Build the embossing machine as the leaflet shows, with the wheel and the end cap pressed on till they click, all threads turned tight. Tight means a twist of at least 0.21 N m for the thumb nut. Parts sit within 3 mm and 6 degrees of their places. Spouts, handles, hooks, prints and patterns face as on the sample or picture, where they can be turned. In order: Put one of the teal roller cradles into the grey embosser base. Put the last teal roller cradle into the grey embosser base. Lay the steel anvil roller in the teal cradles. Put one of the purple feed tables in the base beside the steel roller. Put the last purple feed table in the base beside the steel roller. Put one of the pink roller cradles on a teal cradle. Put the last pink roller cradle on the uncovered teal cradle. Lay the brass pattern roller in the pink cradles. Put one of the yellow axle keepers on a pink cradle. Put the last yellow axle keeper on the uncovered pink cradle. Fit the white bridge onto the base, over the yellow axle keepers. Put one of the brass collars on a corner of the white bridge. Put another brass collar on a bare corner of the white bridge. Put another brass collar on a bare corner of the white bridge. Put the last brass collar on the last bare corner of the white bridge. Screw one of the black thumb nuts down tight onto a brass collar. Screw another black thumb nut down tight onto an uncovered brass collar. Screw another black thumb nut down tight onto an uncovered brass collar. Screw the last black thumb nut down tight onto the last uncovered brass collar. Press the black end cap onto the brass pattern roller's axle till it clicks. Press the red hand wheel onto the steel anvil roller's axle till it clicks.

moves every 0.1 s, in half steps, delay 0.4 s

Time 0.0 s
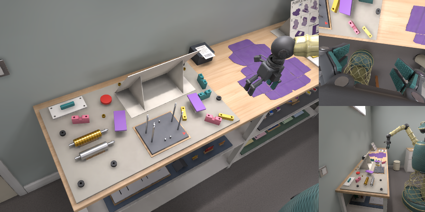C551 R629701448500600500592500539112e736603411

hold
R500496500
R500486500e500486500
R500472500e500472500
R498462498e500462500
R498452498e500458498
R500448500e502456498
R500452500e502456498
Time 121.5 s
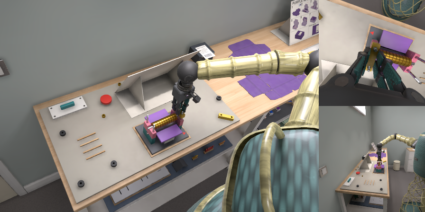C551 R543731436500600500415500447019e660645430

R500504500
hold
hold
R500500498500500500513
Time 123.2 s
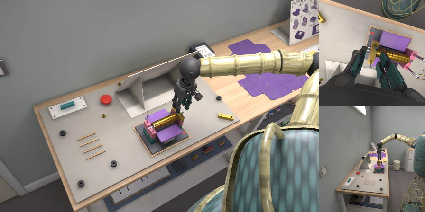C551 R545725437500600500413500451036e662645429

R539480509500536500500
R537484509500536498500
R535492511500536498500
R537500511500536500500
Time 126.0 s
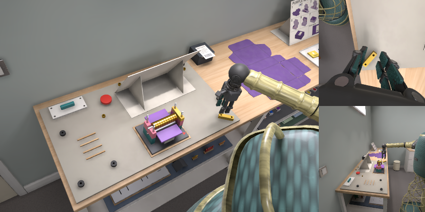C551 R602743454500600500484500599036e704690391

R520520504500520500500
R512522505502514500500
R508522501502510498500
R502518500
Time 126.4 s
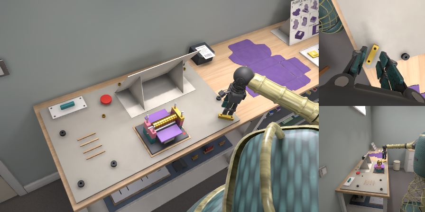C551 R609748456500600500508500600036e707695386

R500510500500500500500
R500504498
R500500498
hold
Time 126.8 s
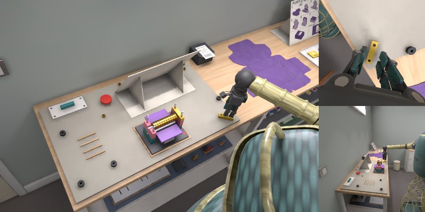C551 R612753457500600501518499598036e708697383

hold
hold
hold
R498506498
R498516498
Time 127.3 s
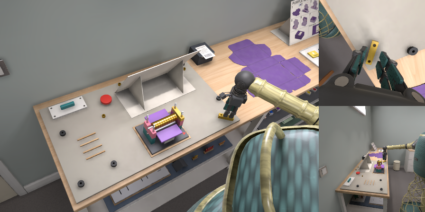C551 R612754457500600501518499598036e708697383

R498526498
R498532498
R500526500e498506500
R500514500
R500506498
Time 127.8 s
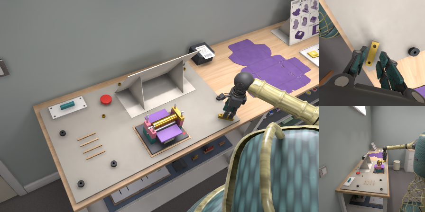C551 R612757457500600501518499598036e708697383

R498502498
hold
hold
R500498500500500500473
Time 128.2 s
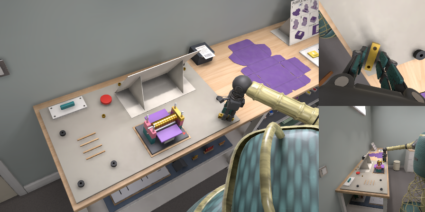C551 R612762457500600500518500598036e708697383

hold
hold
hold
hold
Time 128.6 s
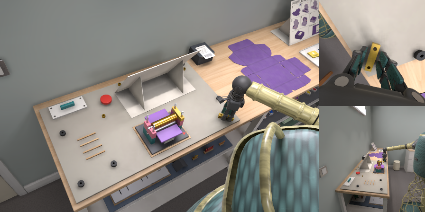C551 R612762457500600501518499598036e707697383

R498490498
R494480497500502500500
R479466490500506500500
R460456483500510500500
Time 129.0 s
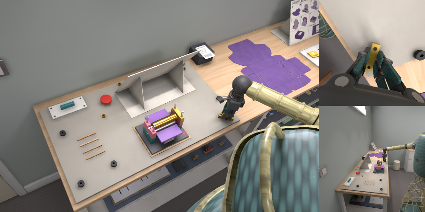C551 R612762457500600500518500598019e707697383

R442446477500514500500
R429440472500518500500
R421436468500520500500
R421434466500520500500
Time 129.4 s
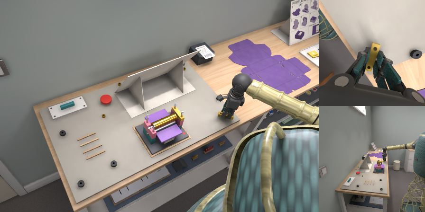C551 R609757455500600501521499598019e707697384

R421434466498520500500
R421434468498520500500
R421436468498520502500
R421438468500520502500
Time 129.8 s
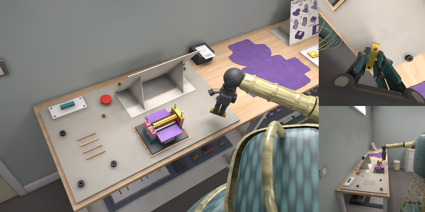C551 R594744450500600501534499594019e702688394

R419442469500522502500
R415448467498522500500
R409458463498522500500
R405466462500520502500
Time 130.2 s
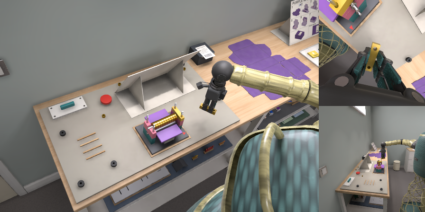C551 R577730442500600501548499588019e694674407

R405474462500520502500
R405484462498522502500
R403492462498522502500
R401496462500520502500
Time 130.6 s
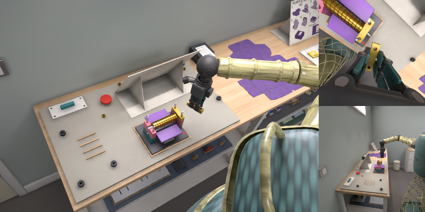C551 R558720435501600501562499579019e679655419

R402500460500520502500e390444531
R407500462500518502500e394456527
R417500467500516502500e405464520
R430500474498514502500
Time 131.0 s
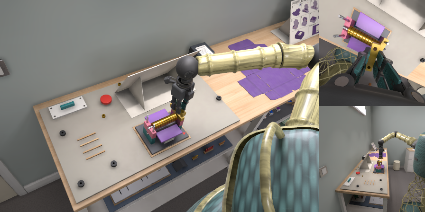C551 R538717427501600500574499568019e658636429

R446506478498512502500
R461508485500508502500
R479512494500504502500
R492512499
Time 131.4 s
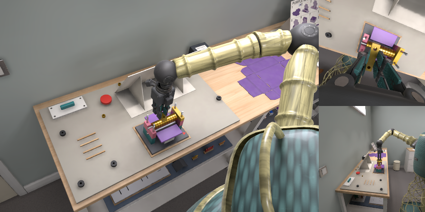C551 R519717419501600501582499557019e634624435

R500508500
hold
hold
hold
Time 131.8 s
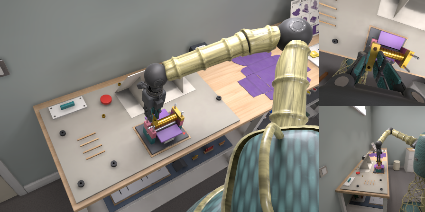C551 R511719416500600500585500553019e623621436

hold
hold
hold
R498502498
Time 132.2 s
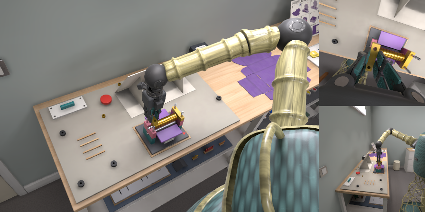C551 R512720416500600500585500553019e623622436

R498504498
R500506500
R500508500
R500510500
R500510500e498510504
R500510498e498510504
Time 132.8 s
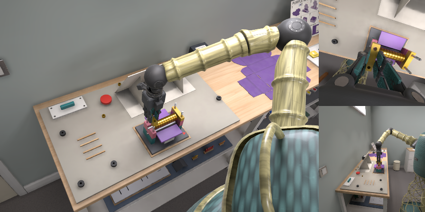C551 R511721416500600500585500553019e623622437

R500510498e496506502
R498510500e496504502
R498508500
R500508498
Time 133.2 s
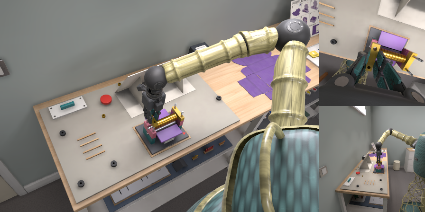C551 R512723417500600500585500553019e622623437

R502510498
R500510498
R500508500
R500506500
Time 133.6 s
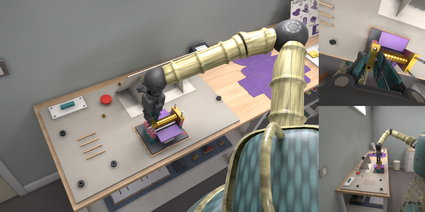C551 R511725417500600500585500553019e622624438

hold
hold
hold
R498504498
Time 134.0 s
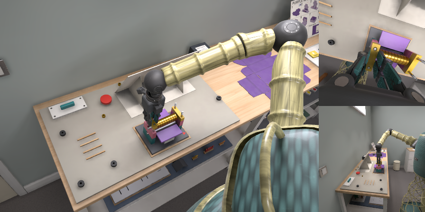C551 R512727417500600500585500553019e621625438

R498512498
R500524500
R500530500e493516507
R500526500e490516505
R500520498e496512504
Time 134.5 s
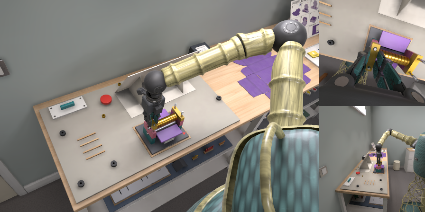C551 R511728416500600500585500553019e621625438

R500514498e496506502
R500508498e494502500
Re496502500
R500502500
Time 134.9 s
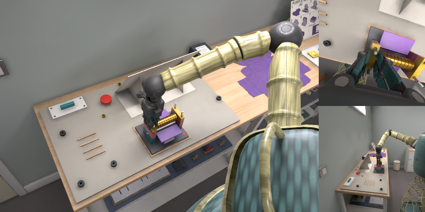C551 R511734417500600500585500553019e619627439

hold
hold
R500500500
hold
hold
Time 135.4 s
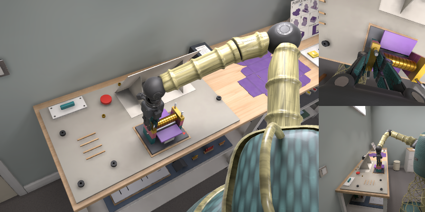C551 R512736416500600500585500553019e618628440

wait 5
R500500500500500500513
hold
hold
hold
R498496498
R498488498
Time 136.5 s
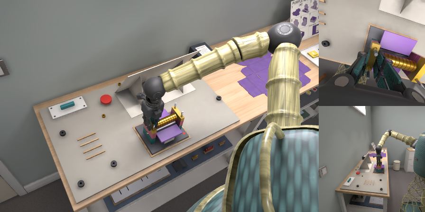C551 R512736417500600500585500553025e619628440

R500476498
R500456498
R498438498500498500500e515478489
R496436498500492500500e517482491
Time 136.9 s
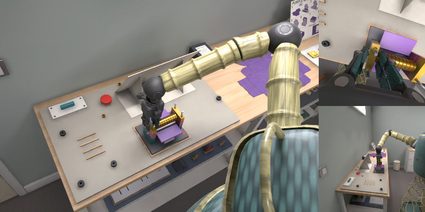C551 R512735417500600500585500553032e619628440

R490448501500488500500e507486493
R475470508500484498500
R453488516500478498500
R430498524502472500500
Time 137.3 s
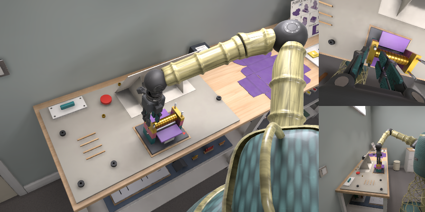C551 R511725416500600500584500554032e621624438

R414498529500468500500e425502510
R406500532500466500500e415512511
R403502536500464500500e410510507
R401500536500462502500e410510503
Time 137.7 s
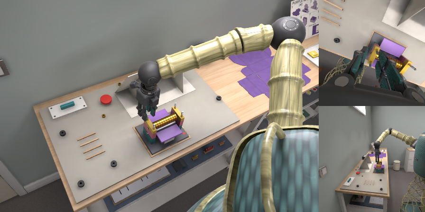C551 R504719419500600500575500566032e617621437

R400500534502462502500e414514501
R400500534502464502500e411516497
R401500536500464502500e411520495
R401502536502462502500e411524493
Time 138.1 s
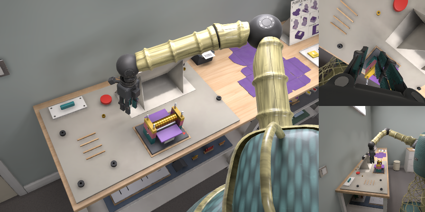C551 R484719427501600499555500584032e599622439

R402506534502462502500e413528491
R404512534502464502500e415534489
R408518534502464502500e415538487
R412530533500462502500e416542485
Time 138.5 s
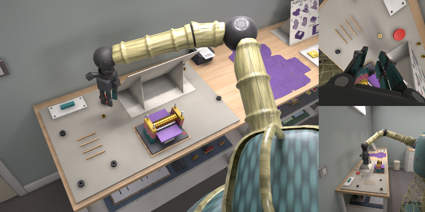C551 R462719435501600499529500596032e579626439

R414538531500462502500e416550483
R418548531502464502500e418558481
R420556531502464502500e420562477
R424562528502462502500e419566473
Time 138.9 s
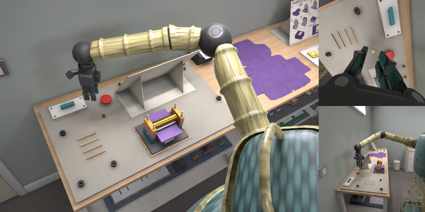C551 R441722442501600499501501600032e560633437

R428566526502464502500e421570468
R434564524502468502500
R444556521504472502500
R459548515504478502500
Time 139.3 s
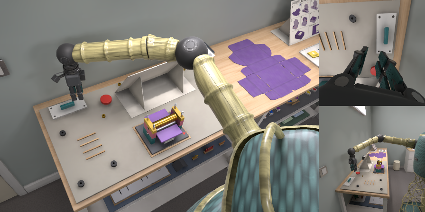C551 R423733449501600499473501596032e541646432

R473540512502486502500
R487528507
R496518504
R500508500
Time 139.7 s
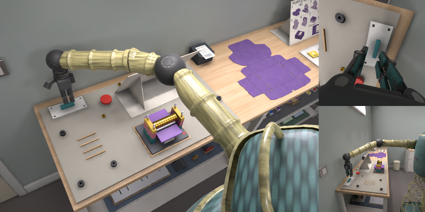C551 R410746453501600499452501588032e524660424

hold
hold
R500500500500498500500
hold
